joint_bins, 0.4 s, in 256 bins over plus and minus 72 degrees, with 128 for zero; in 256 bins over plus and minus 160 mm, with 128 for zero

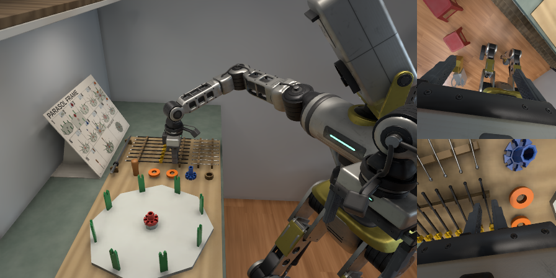R joints 64 88 -83 93 88 -71 -147, 353 -511 48, 0 0 -100, 45 89 0, 20. L joints 119 58 -82 129 123 -104 77, 282 199 322, 0 0 -100, 0 -100 0, 110. Torso joints 367. Base. Camera 650 372 701, -38 -77 -52, -90 43 3

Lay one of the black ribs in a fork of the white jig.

125 126 126 126 127 132 128 46 128 128 128 128 128 128 128 255 128 128 128 128
